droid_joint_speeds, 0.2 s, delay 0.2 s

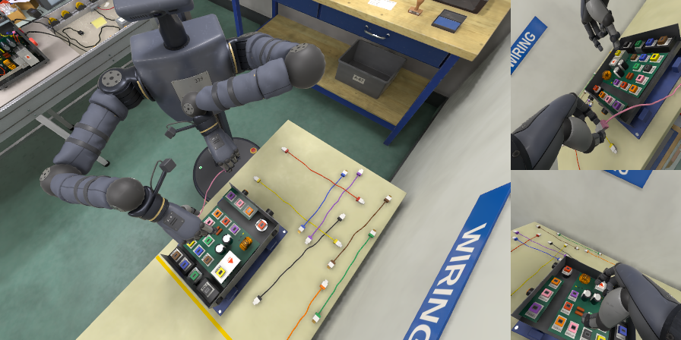R joints 83 40 -65 100 83 -72 33, 557 -74 227, -14 24 -96, 86 51 0, 40, tips 15 9 125, 15 84 125, 6 44 74, -10 40 66, -22 39 59. L joints 118 12 -102 131 77 -99 124, 388 29 181, 7 14 -99, -98 -18 -10, 5, tips 16 -32 124, 16 -58 125, 7 -45 62, -10 -43 56, -22 -42 50. Torso joints 651. Base. Camera 762 62 862, -44 6 -90, 30 95 -8

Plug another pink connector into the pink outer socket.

[-0.01, 0.01, 0.00, 0.01, 0.00, 0.01, 0.00, 0.59, 0.000, 0.000, 0.000, 0.000, 0.000, 0.000, 0.000, 0.000, 0.000, 0.000, 0.000, 0.000, 0.000, 0.000, 0.000, 0.19, 0.15, 0.31, -0.33, 0.04, 0.23, -0.82, 1.00, -0.008, -0.002, -0.003, 0.000, 0.000, 0.000, 0.000, 0.000, 0.000, 0.000, 0.000, 0.000, 0.000, 0.000, 0.000, 0.005, 0.000, 0.000, 0.00]
